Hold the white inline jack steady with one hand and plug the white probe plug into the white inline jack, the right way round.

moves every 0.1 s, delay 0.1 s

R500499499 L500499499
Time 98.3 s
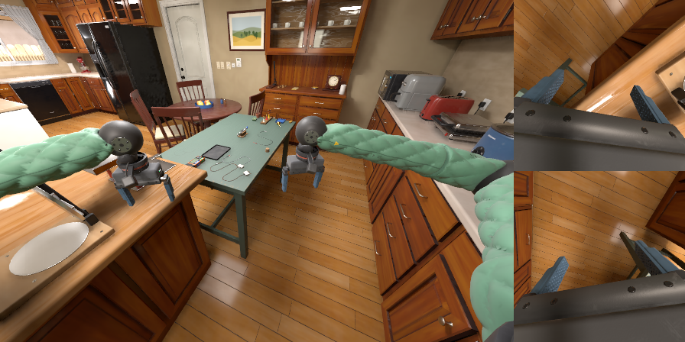C535 R538604368500600500401500483110e656568330 L414600348500600500401500483110e313561275

Le500496502
Re497502503 Le501486502
Re497500503 Le501480502
Re496500503 Le501478501
Le501478501
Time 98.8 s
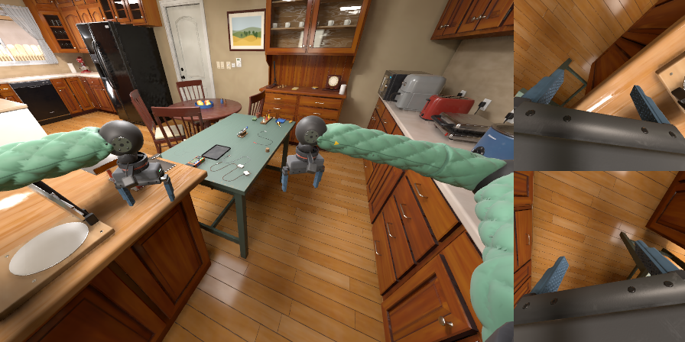C535 R538604368500600500401500483110e656568330 L414600348500600500401500483110e313555275

Le502480502
Le502481502
R500498499 Le503477502
Le503478502
Le504478502
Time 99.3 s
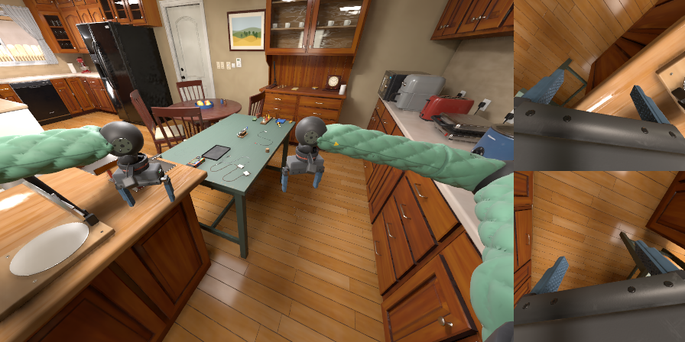C535 R538604368500600500401500483110e656568330 L414601348500600500401500483110e313543273

Le505477503
Le505478503
Le505478503
Le506477503
Le507476503
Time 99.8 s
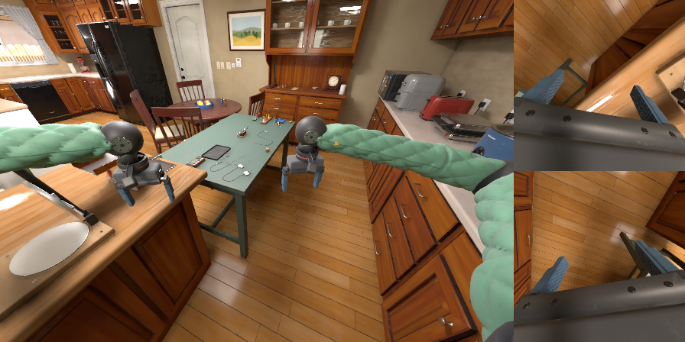C535 R538604368500600500401500483110e656568330 L414601348500600500401500483110e314531272

Le509474504
Le509476504
Le509476504
Le510475504
Le512473505
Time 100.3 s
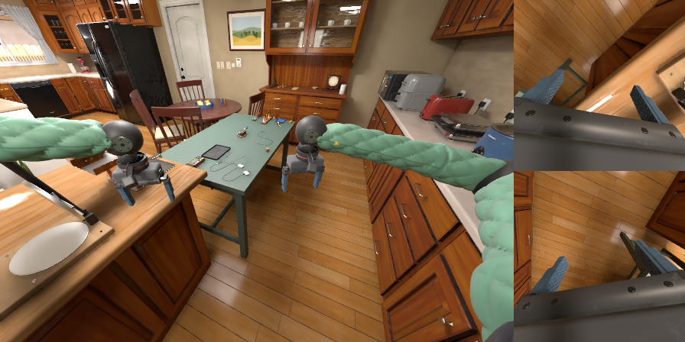C535 R538604368500600500401500483110e656568330 L414600348500600500401500483110e318517272

Le513473505
Le514473505
Le515473506
Le516473506
Le518472506
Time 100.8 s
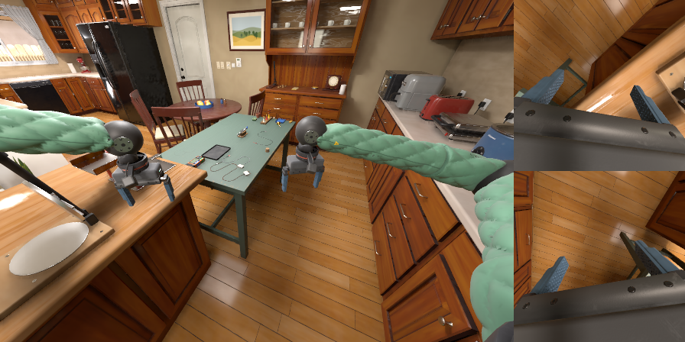C535 R538604368500600500401500483110e656568330 L414600348500600500401500483110e324502271

Le519472506
Le520472507
Le517478507
hold
hold
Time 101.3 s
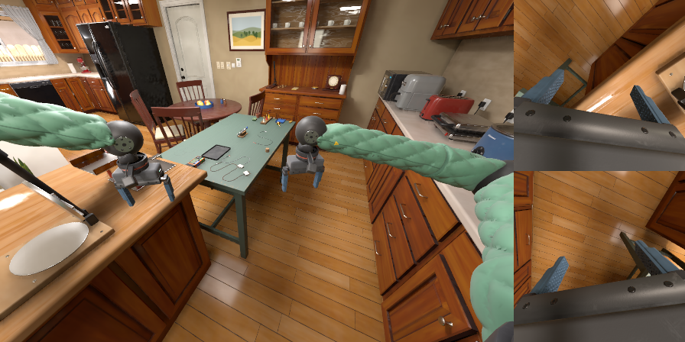C535 R538604368500600500401500483110e656568330 L414600348500600500401500483110e332487271

hold
R496498504500505500492 L500499498500497500492e500505507
R492499512500512500484 L501499497499494500484e495510506
R485500524501523500500 L501499496498489499500e490520506
R479500535501532500484 L502499495498484499492e486528506
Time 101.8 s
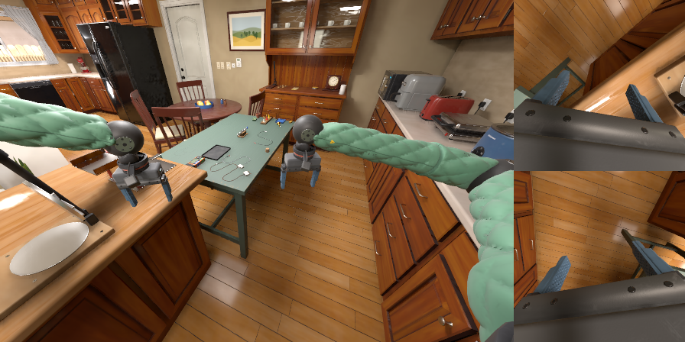C535 R535604372500600500400500496094e654569332 L415600348500600499403500477094e331488272

R475500541500538500500 L503499495498482499500e485532507
R474500541501539500492 L504499495497481498492e486533507
R474501540501539500500 L506499495497481498500e487533507
R475501541501539500492 L507498495497481498492e488533507
R476501541501539500500 L507498496498481498500e490532507
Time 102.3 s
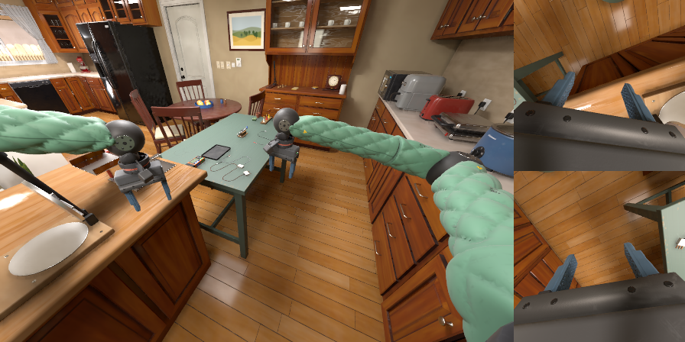C535 R522605395500600500423500563070e639571346 L417600346504600494417500445070e323504272

R476502541501540500492 L508498496498481498492e494523507
R476503541501539499500 L509498497498481498500
R476503543501540499500 L510498499498480497500
R476504542501540500500 L509498500498481497500
R476505541502539500500 L509498501499481497500
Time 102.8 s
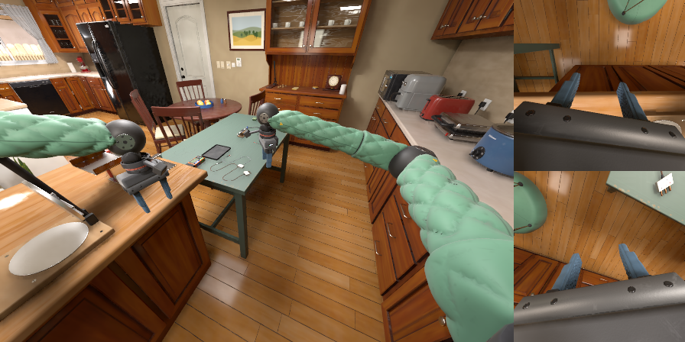C535 R509607418502600499487501599062e620572358 L422600345511599493443500418062e320512272

R476506541502539500500 L510497502499481497500e504498507
R476506541501539500500 L510497502499481497500e505497508
R476507541501540500500 L510497504499481497500e504498508
R476509541501540500500 L510497505499481497500e504499508
R477511541501540500500 L509497506500481497500e504499507
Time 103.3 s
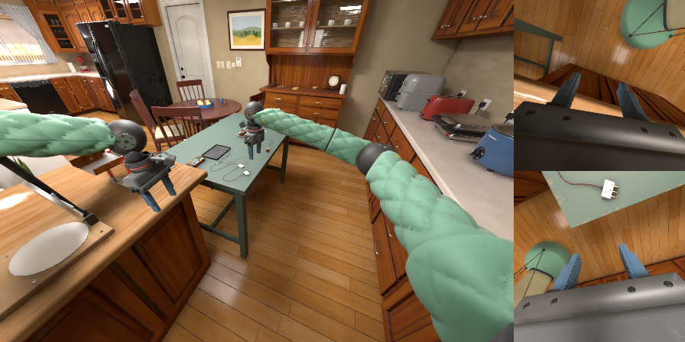C535 R495612441501600498558501581062e598574367 L426599347518598495476500403062e321511273

R477512541501540500500 L509497506500481497500e504499507
R477514540501540500500 L509497507500481497500e504499508
R477516539501540500500 L508497508500480497500e504499508
R478520538500540500500 L507497509501480496500e505498507
R479524536501540500500 L507497510501481496500e504498507
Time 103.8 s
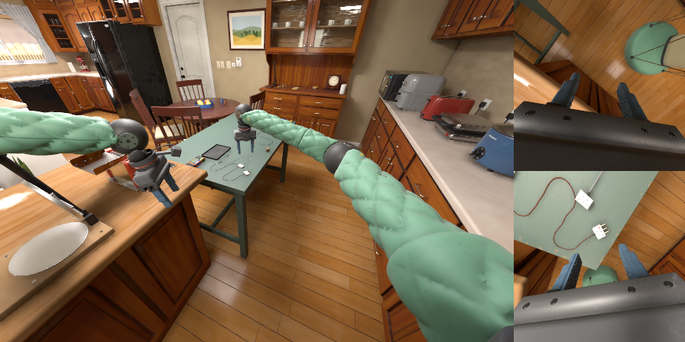C535 R483621463500600497598500519062e573576372 L431598351524597503512500401062e323509274

R481529531501540500500 L506497511501481497500
R485533526501538500500 L505496511501481497500
R490533518501534500500 L504496509502484498500e506494506
R495528509501526500500 L503497507502488498500e516473506
R500520502501518500500 L504498504501491499500e524459507
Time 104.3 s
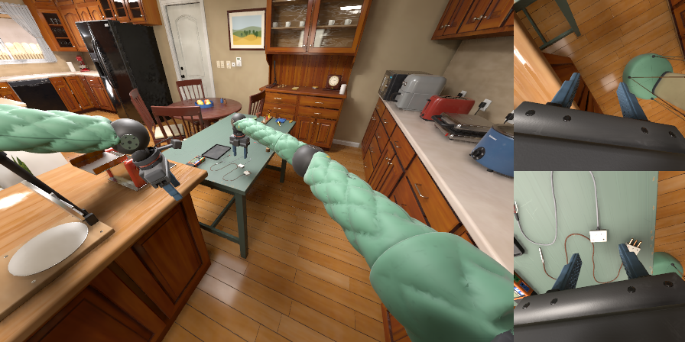C536 R474639478498600496586500449062e543579372 L433598357527595514546500411062e327501274

R502512499501511500500 L502497503501494500500e526460507
R503505498501505500500 Le516479506
R500500498
L499499499
hold
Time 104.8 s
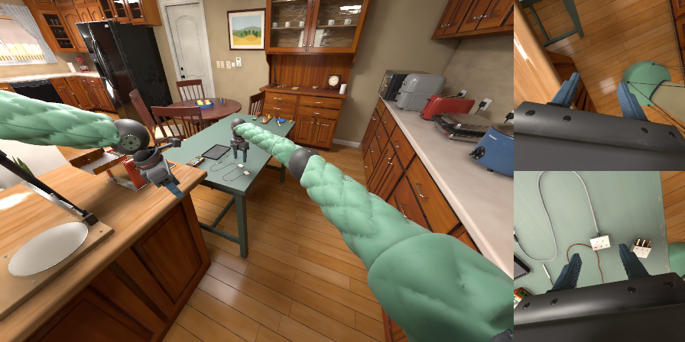C535 R473643479498600497580500440062e541581371 L433597358527595516550500414062e333489274

hold
L503498499500500500500
R504500498 L506498502e506500511
R505505498 L510499508500499499500e514493517
R505511499499500501500 L517500519501497498500e527484528
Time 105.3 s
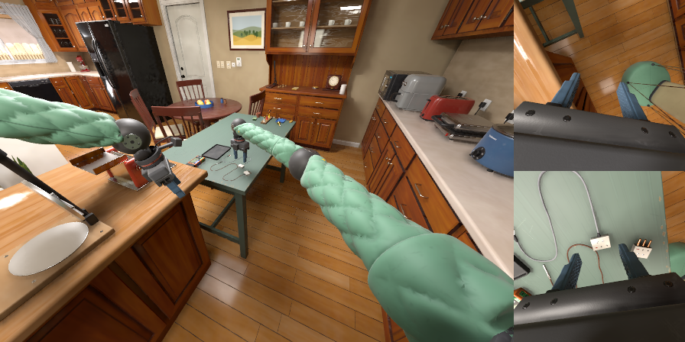C535 R474643479498600497580500440062e542581371 L434597359527595516551500414062e334488274

R506517500 L526502532502496498500e541477540
R505519498499500501500 L531504541502496497500e548480546
R504517497 L531506542502496497500e545490545
R501511496500499501492 L529505543503495497500e541498544
R499505495 L528505544504495496500e537504543
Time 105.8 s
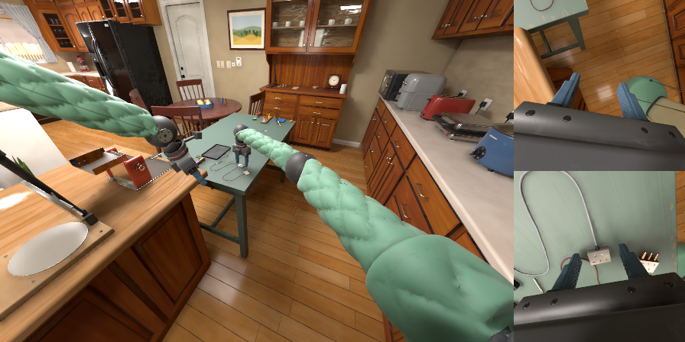C536 R475653479497600495580500440062e538584370 L448600378530593520557499418062e355476291

R500501496 L528506544504495496500e536510542
R500499496 L527507544503495496500e533515541
R501498496500500500460 L526507544503495497500e530519539
R501497497500500500460 L525507544503496497500e528522538
R501498497500500500465 L520505536503496497500e522521531
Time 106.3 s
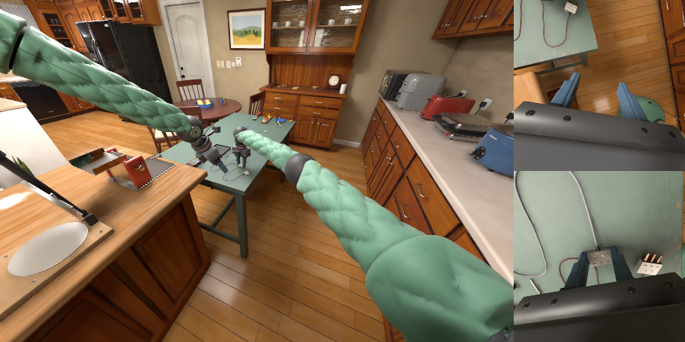C536 R475655479497600495581500441035e538585370 L462605403534590528564500423062e375477309

L514503525503497498500e514519524
L507501511e506516516
L503499503e501514511
Le498513509
hold
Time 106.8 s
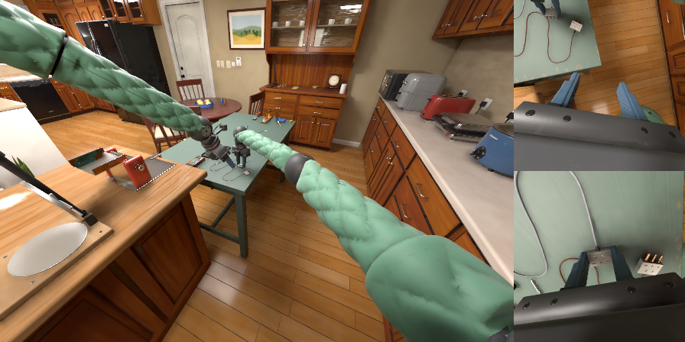C536 R475655479497600496581500441035e538585369 L467607413535588531566500425062e383480316

L501498499
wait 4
L501497498
hold
hold
hold
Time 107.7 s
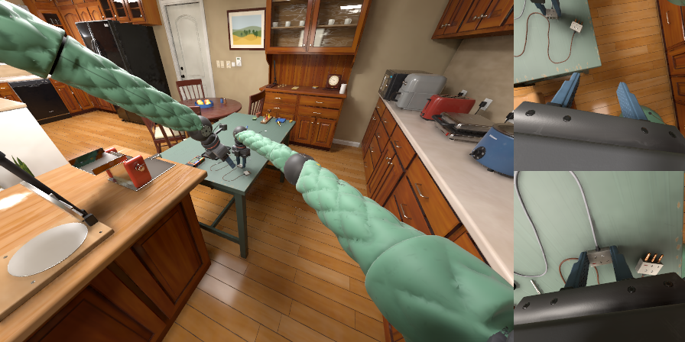C536 R475655479497600495581500441035e537585369 L467606412535588531566500425062e383480316

R505494495500502501500 L503501507500499499500
R511491495500504501500 L506504518
R523492495500508500500 L511510535501499499500
R532495493500510500500 L514517548502498499500e515545537
R533500493500510501500 L514522553502497498500e519551539
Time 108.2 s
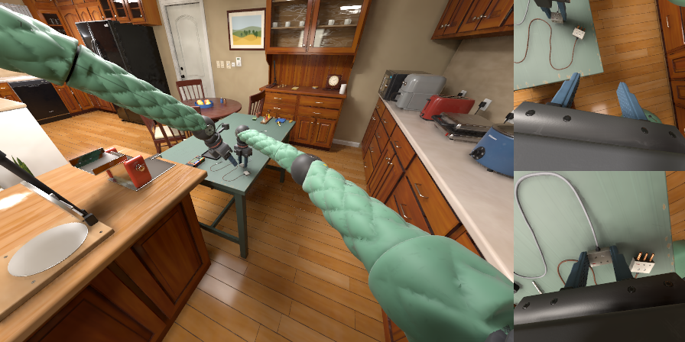C536 R481653478497600496575500434035e552587370 L470610424536587533567499426062e387490325

R527502494500508501500 L513525553502497498500e519556538
R516503495500505500500 L509530552503497498500e517562536
R507503497500503500500 L506532547503497498500
L502534540503497498500
L501532532503497499500
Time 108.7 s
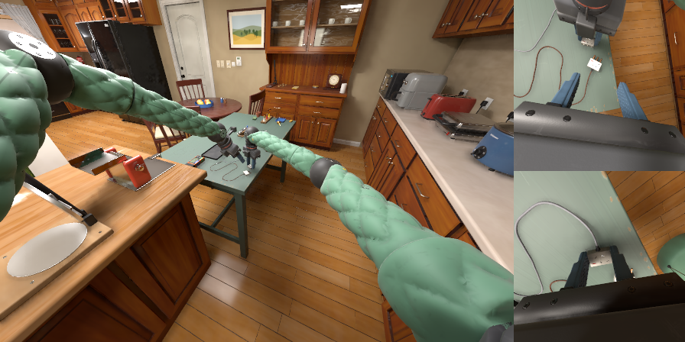C536 R490655475495600497568501427035e561590369 L475624449537585536571499429062e394509338

L500523520
R500498498500500500500 L501514511
L499505504
R500498498
L499498499
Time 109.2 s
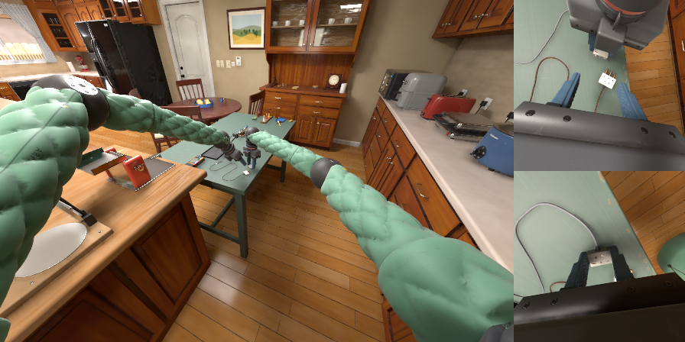C536 R491655475495600497568501426035e561590369 L476636460537584539573500431062e398523343

R500498498
hold
hold
L503502497501503498500
L506507496503506497500
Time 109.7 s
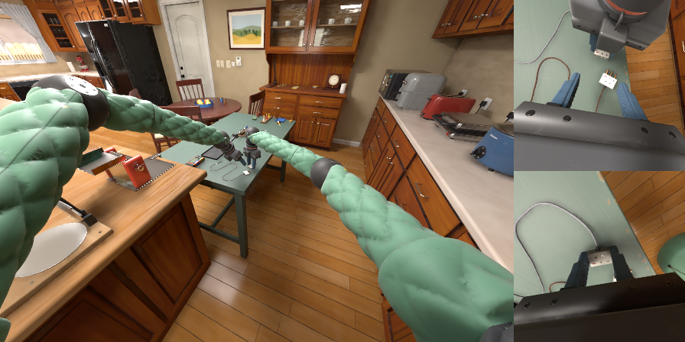C536 R491655475496600497568501426035e562590369 L476636460537584539573500431062e398524343

L508514495504510496500
L512518494505513495500
L510522495505515494500
L509522497505515494490e488572502
L505519499503508496500
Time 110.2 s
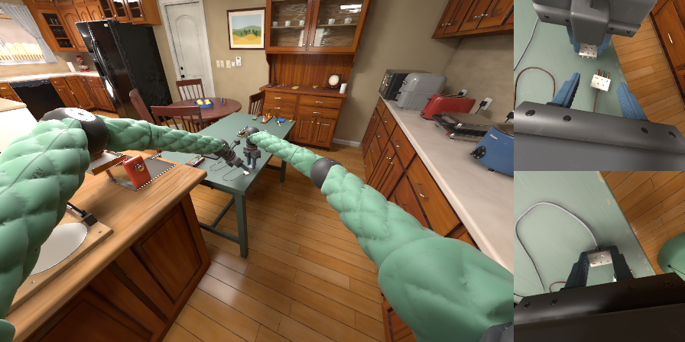C536 R491655475496600497568501426035e562590369 L481645458551578536557500418062e388544344

L505516499501503498500
L504511499
L503505500
L501501499
L500499499
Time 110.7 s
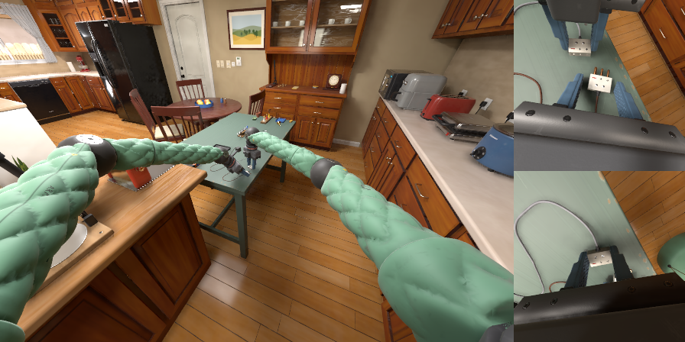C536 R491655475496600497568501426035e562590369 L483654458557575533550500414052e387557344

hold
R499498498 L500498499500500500460
L500498499500500500460
L500498499500500500460
L500498498501500500465
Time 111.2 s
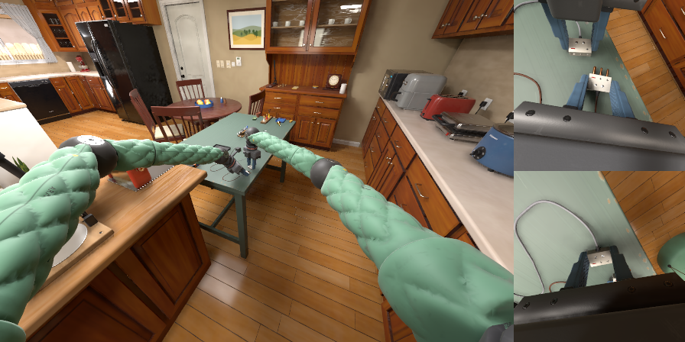C536 R491655475496600497568501426035e562590369 L483654459557575533550500414035e387557344

hold
L500498499
hold
hold
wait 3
L499495500500498500500
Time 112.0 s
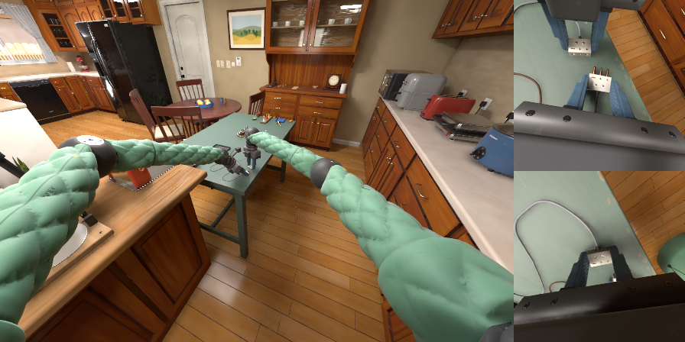C536 R491655475496600497568501426035e562590369 L483654459557575533550500414035e387557344

L498492502500496500500
L496492509500492500500
L494495515500489501500
L496499515501490501500
L499502512501492501500
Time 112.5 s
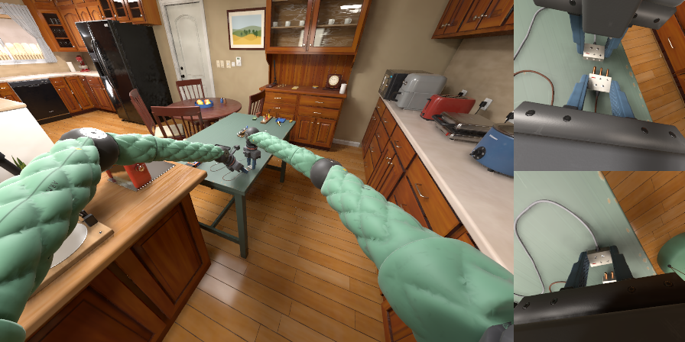C536 R491655475496600497568501426035e562590369 L481652464552575540561500421035e390553345

L501504507500494501500
L502501503500496500500
L501499500
hold
hold
L501498500
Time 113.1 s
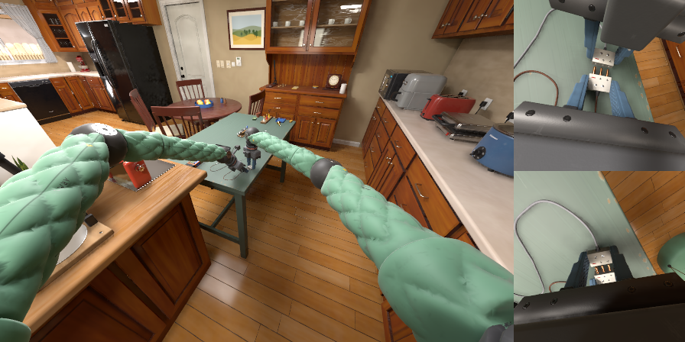C536 R491655475495600497568501426035e562590369 L481654467549575544567500426035e395550347

R500498499499500500500 L503498501500501500500
L504498501
L503498501501501500500
L504498502
L505498503
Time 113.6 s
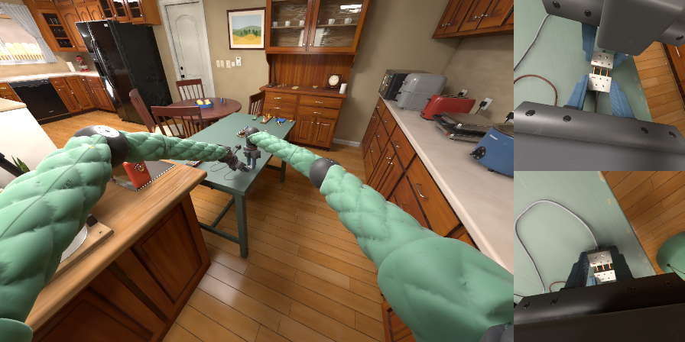C536 R491655475496600496568500426035e561590369 L483654468549575544566500425035e396552347

R499499497 L506498503
R497498496499500501500 L506498503501500499500
R496499495 L506498503
R496499495499500501500 L505498503502500498500
L506498504
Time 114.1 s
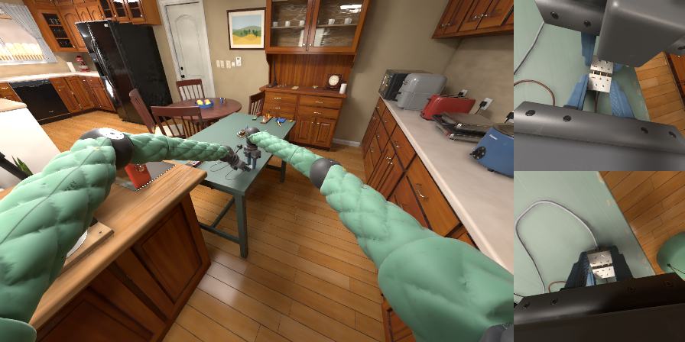C536 R491655475496600496568500426035e561590369 L484654470549575543566500425035e398554348

R495499495 L506498504
L506498504
L506498504
hold
hold
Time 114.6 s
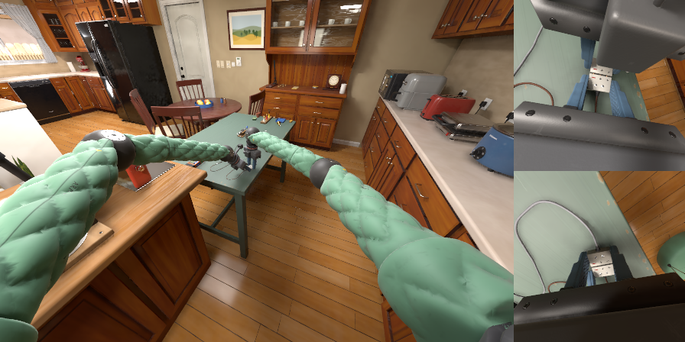C536 R491655476495600496567500426035e561590369 L485654471550575543566500425035e399555348

hold
R496498495 L503498501
R497498496 L502498500501499500500
R498498497500500500500 L501498499
R499498498500500500500 L500498498501500500500
L499498497
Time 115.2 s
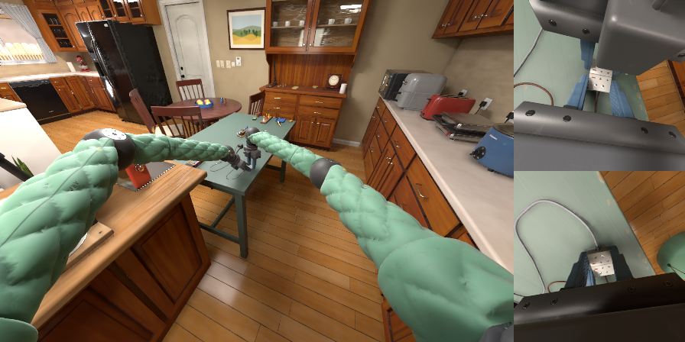C536 R491655475496600496567500426035e561590369 L485654471549575544566500425035e399554348

R500498499500500500500 Le507514502
L499498497500500501500
hold
hold
R500498498 L501498499501501499500
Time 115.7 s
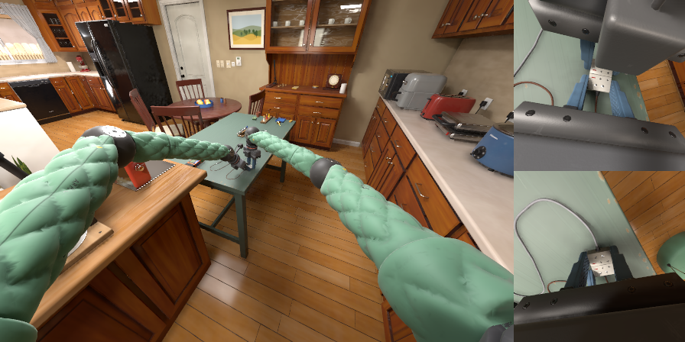C536 R491655475495600496568500426035e561590369 L485654470549575544567500425035e400552348

R498498497499500500500 L503498500
R496499495 L504498502501500499500
R495499495499500502500 L505498503502500499500
R495499494 L506498503
R494499494498499502500 L506498504
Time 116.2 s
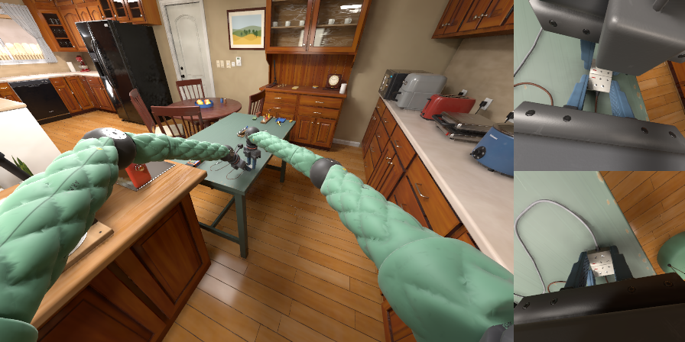C536 R491655475495600496567500426035e561590369 L485654471550575544566500425035e400554348

hold
hold
R495498494499499501500 L504498502
R497498496499499500500 L502498500501500499500
R498498497499499500500 L501498499501500500500
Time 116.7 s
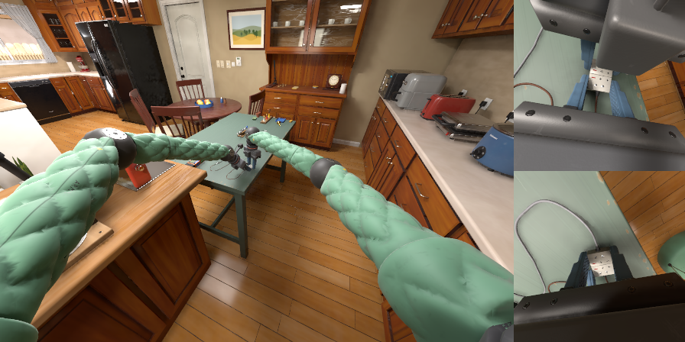C536 R491655475495600496567500426035e561590369 L485654471550575544566500425035e399554348

R499498497500499500510 L500498498501500500510
R499498498500500500509 L500498498501500500509
hold
L500498498
R500498498500499500521 L500497498500501500521
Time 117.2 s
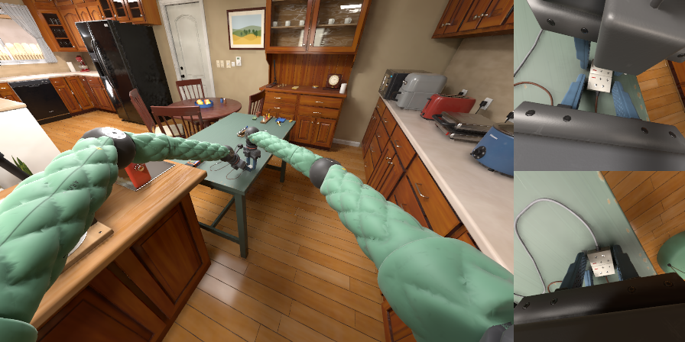C536 R491655475496600496567500426044e561590369 L485654470550575544566500425044e399553348

hold
hold
hold
R500497498
R500492498 L499493497
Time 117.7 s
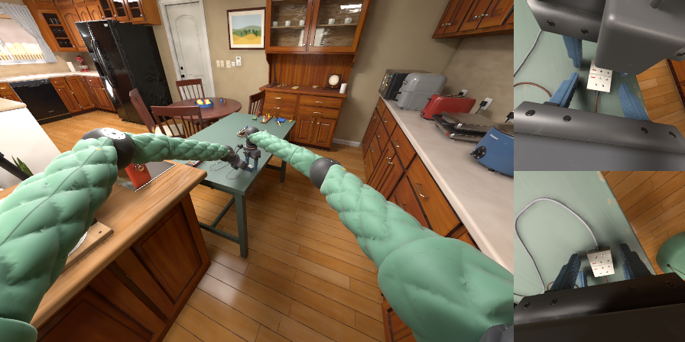C536 R491655475496600496568500427066e561590369 L485654470550575544566500425066e399554348

R502485499 L497486496
R505474499 L495474494
R508463499 L493464492
R512455499 L493455492e495481497
R516454498 L493454492e496481497
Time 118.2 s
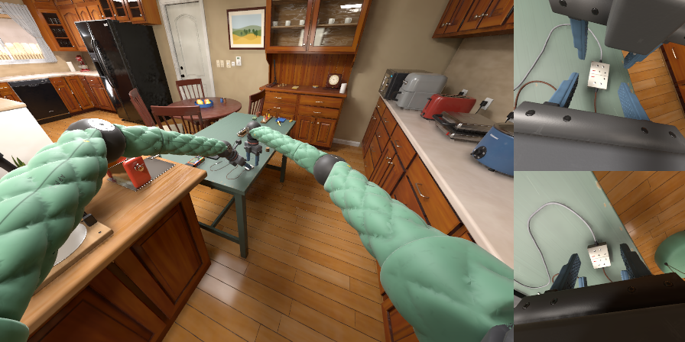C536 R493645475496600496568500426066e565586370 L483644468550575544566500425066e395545346

R515465498 L495463494e498490498
R509479498 L497477495e498504500
R503491499 L499490498
hold
hold
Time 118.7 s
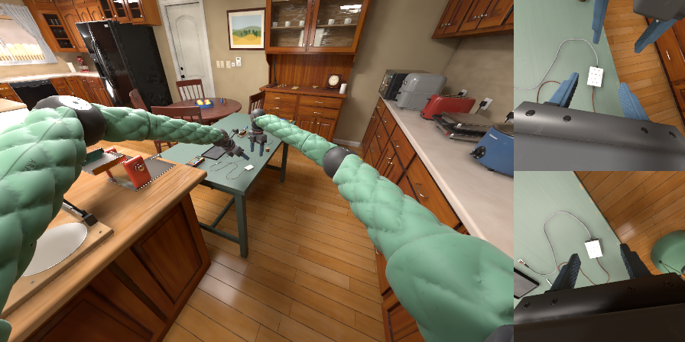C536 R499630476496600496568500427066e571580371 L481629466550575544566500425066e391534344

L500497498
hold
hold
R499497497
R499496497 L499497498
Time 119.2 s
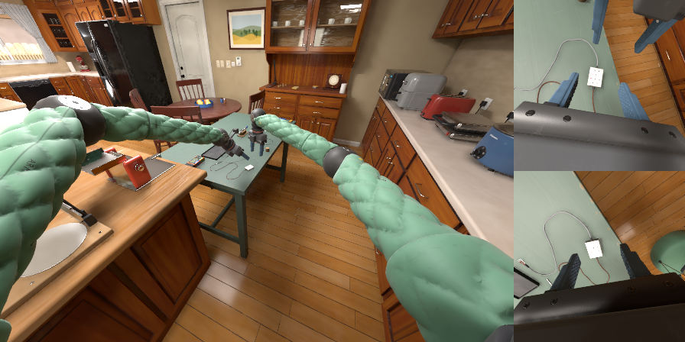C536 R499630475496600496568500427066e572579371 L481629466550575544566500425066e391533343

hold
hold
L500498498
hold
R499498498
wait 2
R500498498
hold
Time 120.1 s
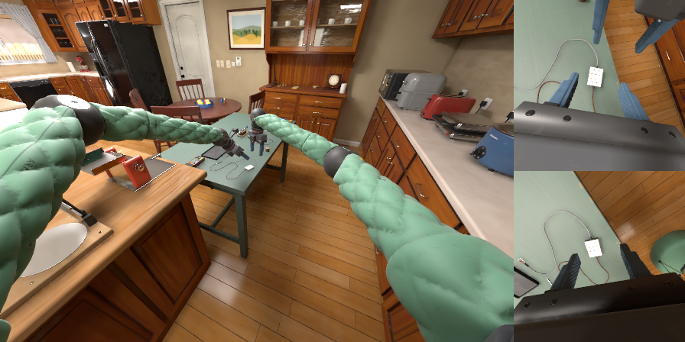C536 R499629475496600496568500427066e572579370 L481629466550575544566500425066e391533343

hold
hold
hold
hold
hold
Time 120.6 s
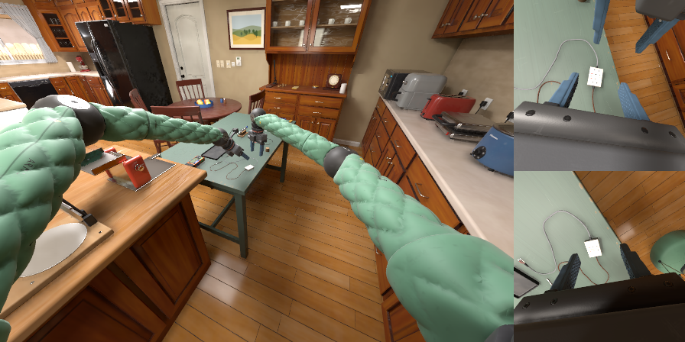C536 R499629475496600496568500427066e572579370 L481629466550575544566500425066e391533343

hold
hold
hold
